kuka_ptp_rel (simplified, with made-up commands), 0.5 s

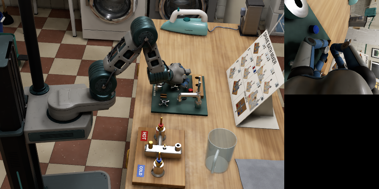R joints -3 1 31 141 -46 -38 -6, 639 224 63, 67 59 -45, 71 -35 61, 17, tips 0 -28 157, 10 0 157, 0 8 158, -30 0 157. Torso joints 579. Base. Camera 187 -1316 1221, 12 77 -63, 99 -13 3

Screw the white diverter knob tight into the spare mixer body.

PTP_REL {A1 0.30, A2 -0.47, A3 1.60, A4 -0.39, A5 -0.60, A6 -0.96, A7 -0.99}
GRIP(2.3)
